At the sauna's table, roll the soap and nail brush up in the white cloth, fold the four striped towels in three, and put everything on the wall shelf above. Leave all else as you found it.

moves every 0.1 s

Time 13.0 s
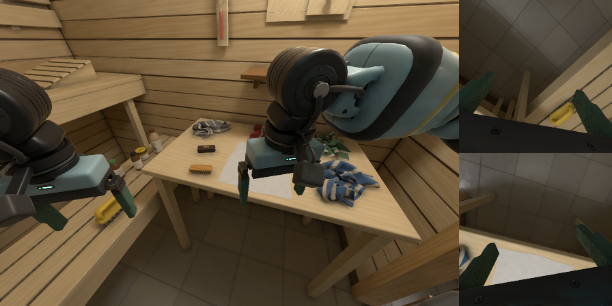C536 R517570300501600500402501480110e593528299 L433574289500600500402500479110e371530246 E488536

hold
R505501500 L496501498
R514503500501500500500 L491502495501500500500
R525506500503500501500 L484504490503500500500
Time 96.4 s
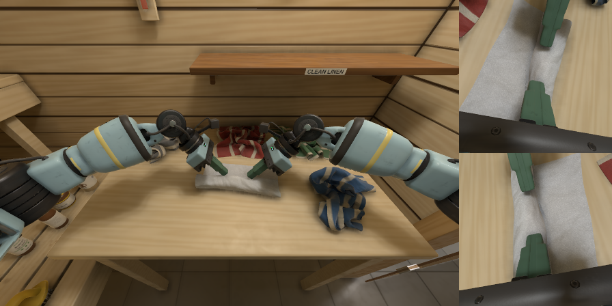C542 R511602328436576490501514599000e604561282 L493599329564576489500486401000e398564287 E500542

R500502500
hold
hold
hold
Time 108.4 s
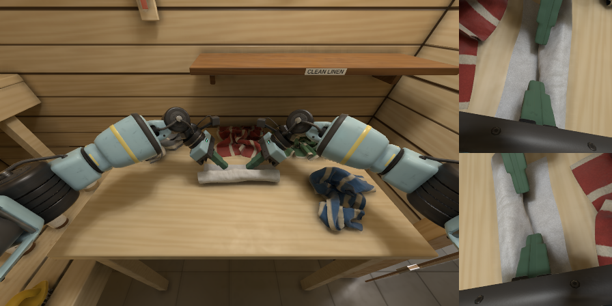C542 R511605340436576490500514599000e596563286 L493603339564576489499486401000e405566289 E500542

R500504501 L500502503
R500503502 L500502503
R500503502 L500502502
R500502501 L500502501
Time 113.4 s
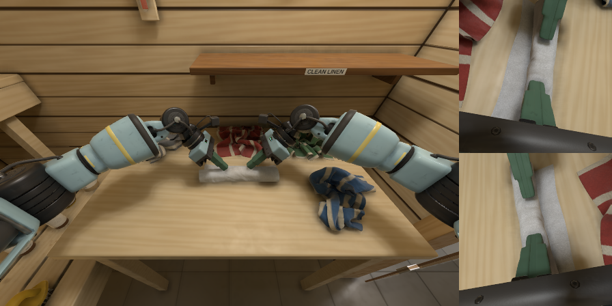C542 R511600336435576489500514599000e599562285 L493601336565576489499486401000e403566288 E500542

hold
hold
R500502501 L500501501
R500502502 L500502502
R500502502 L500502503
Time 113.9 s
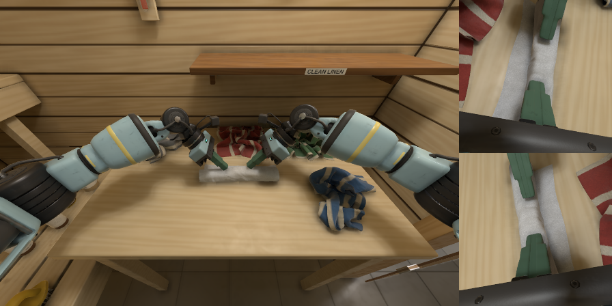C542 R511600337435576489500514599000e598562285 L493602337565576489499486401000e404566288 E500542

R500502503 L500501504
R500502503 L500501504
R500502504 L500501504
R500502504 L500501505
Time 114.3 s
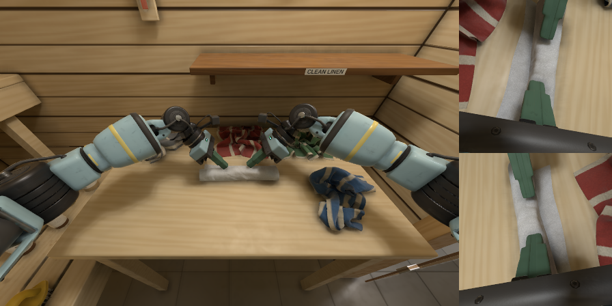C542 R512600338435576489500514599000e597562285 L493602339564576488499486401000e405566289 E500542

R500503504 L500501505
R500503504 L500501504
R500503503 L500502504
R500503503 L500502505
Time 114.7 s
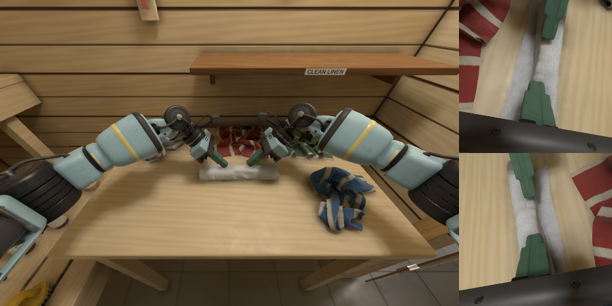C542 R512600340435576489500514599000e596562286 L493602340565576488499486401000e406566289 E500542

R500504504 L500502505
R500504505 L500503504
R500504504 L500503504
R500504504 L500504505500499501500
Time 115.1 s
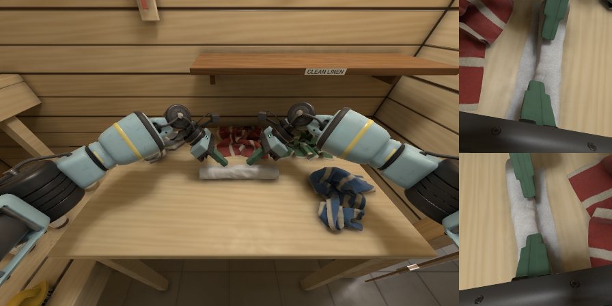C542 R512600341435575489500514599000e595562287 L493602342565575489499486401000e407566290 E500542

R500504504 L500504505
R500504504 L500504504
R500505504 L500504504
R500505504 L500505504
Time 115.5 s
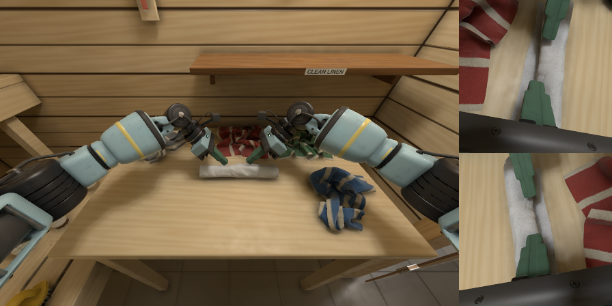C542 R512601343435575489500514599000e594562287 L493602344564576489500486401000e409566290 E500542

R500505504 L500504504
R500504503 L500504504
R500503503 L500504504
R499502504 L500504503
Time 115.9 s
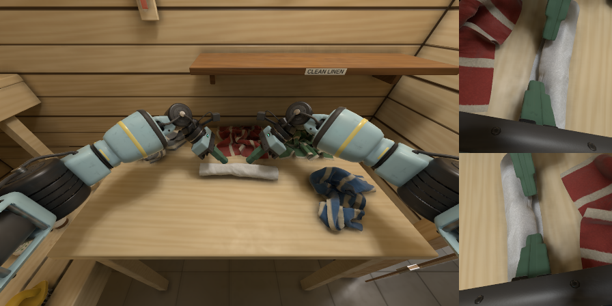C542 R512602345436576489500514599000e592562288 L493603345564576489500486401000e410565291 E500542

R499503504 L500503503
L500503503
R501501501
hold
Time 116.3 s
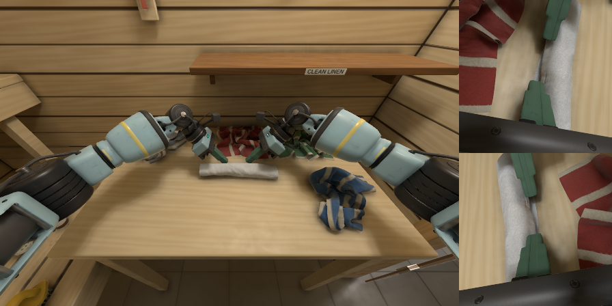C542 R512602345436576489500514599000e591562288 L493604346564576489500486401000e411566291 E500542

hold
hold
R500502502 L500501501
R500503504 L500502502
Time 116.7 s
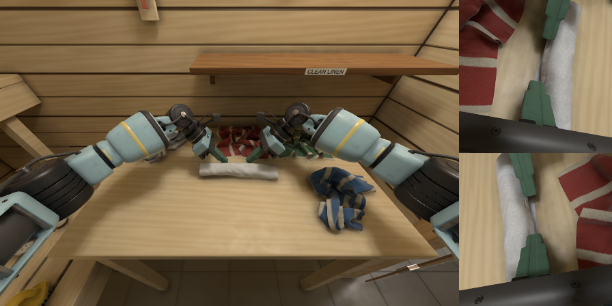C542 R512603346436576489500514599000e591563288 L493605347564576489500486401000e411566291 E500542

R500503505 L500504503
R500501506 L500504503
R499501506 L500503504
R499500505 L500501504
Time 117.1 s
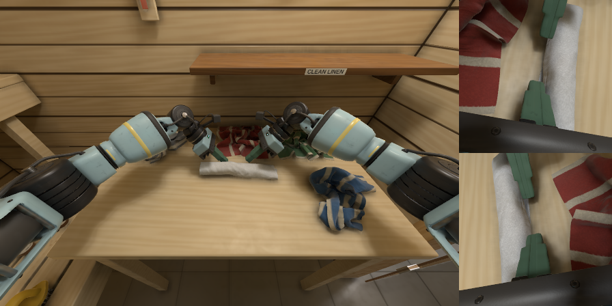C542 R512604348436576489500514599000e589563289 L493606348564576489500486401000e413566291 E500542

R500500503 L500500503
hold
hold
hold
R500499503 L500499503
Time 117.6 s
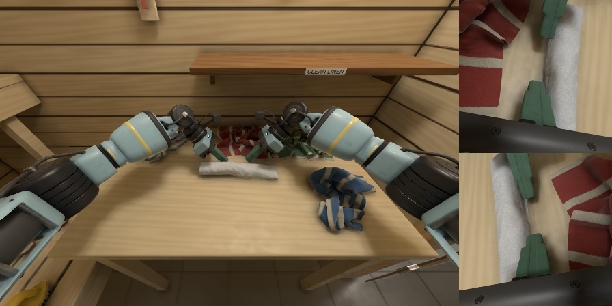C542 R512603349436576489500514599000e588563289 L493606349564576489500486401000e414566291 E500542

R500498506 L500498506
R500495505 L500494505
R500493503 L500490503
R500490501 L500486501
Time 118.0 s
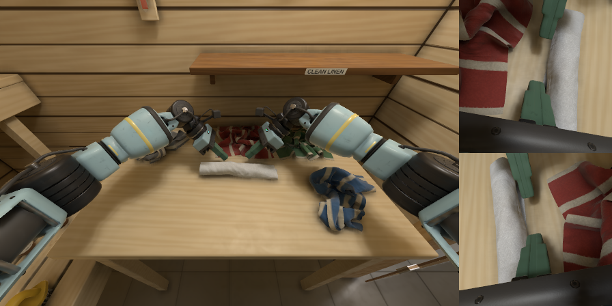C542 R511601351436576489500514599000e586561290 L493603351564576489500486401000e415564292 E500542

R500489500500500500510 L500484500501500500510
R501490500500500500506 L500485499501500500506
R500491500501500500517 L500488499501500500523
R500492498502500500500 L500491498502500500500
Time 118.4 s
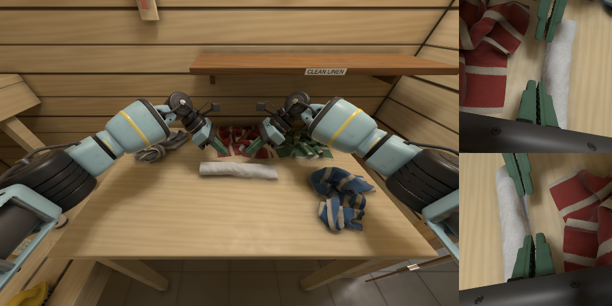C542 R511597351436576490500513599012e587559290 L493597350564576490500488401009e414561292 E500542

R500493496504501500540 L499493496504500500540
R501495492505501500500 L499495492505500500528
R501496488505500500531 L499496489505500500534
R501497485505500500500 L499497485505501500500
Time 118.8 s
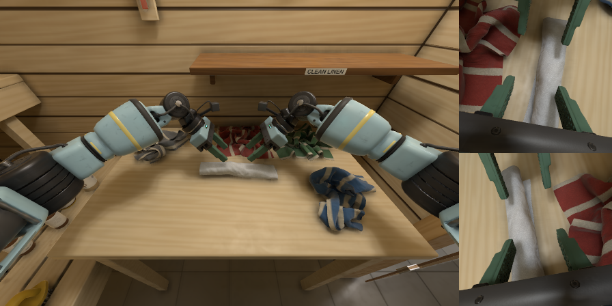C542 R512595347436576496500506600064e593559288 L492594347564577496500495400064e409561291 E500542

R501497483505500500516 L499497484505500499517
R501498485504500500500 L499498486504500499500
R500498489503500500500 L499499489503500500500
R500499494
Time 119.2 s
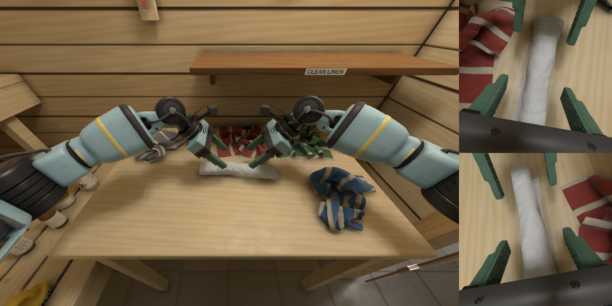C542 R512594341436577501501500600075e599559285 L492594341564577500500501400075e402562288 E500542

hold
L501500500
hold
hold
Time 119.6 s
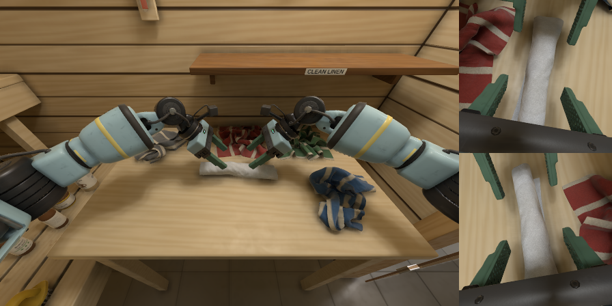C542 R512594341436577500501500600075e600559284 L492594341564577500500501400075e401562288 E500542

R500501500500500498500 L500500500500500498500
R500502499500500495500 L500501499500500497500
R499503498500500492500 L500502498500500495500
R499505497500500490500 L501503498500500493497
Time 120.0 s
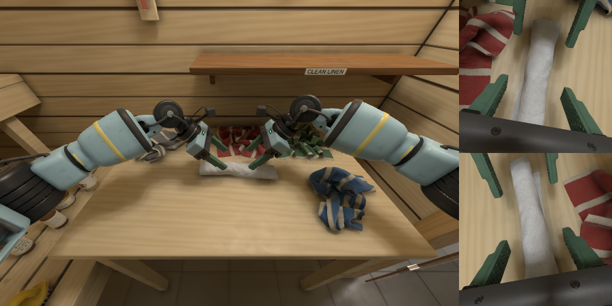C542 R512595340442582500501500600075e598557285 L492594340569573500500501400075e400564287 E500542

R500506497500500489500 L501505499500500493500
R501507498500500489497 L501506499499500493500
R500508499500500490500 L501507499499500493500
R501509499500500492500 L501509500500500495500
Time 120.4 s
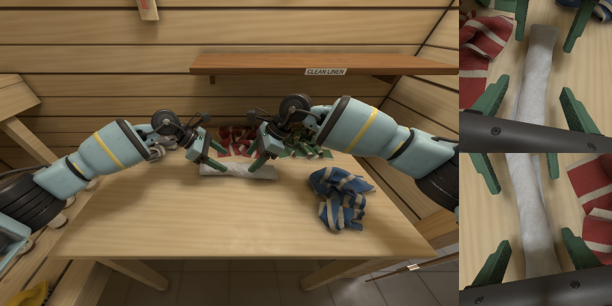C542 R512598340456590501501500600072e595554288 L493597340576565500500500400072e398569285 E500542

R501511499 L500511500500500497500
R501513500 L501513500500500499497
R500517500 L500516500
R500518500500500500497 L500517500
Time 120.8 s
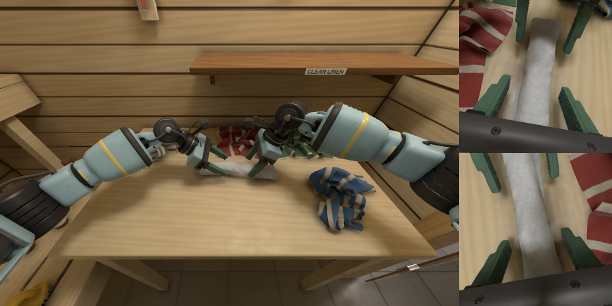C542 R512604339457590500500500600072e594556288 L493603340577564500500500400069e398573284 E500542

R500515500 L500516500
R500511500 L501512500
R500507500 L500506500
hold
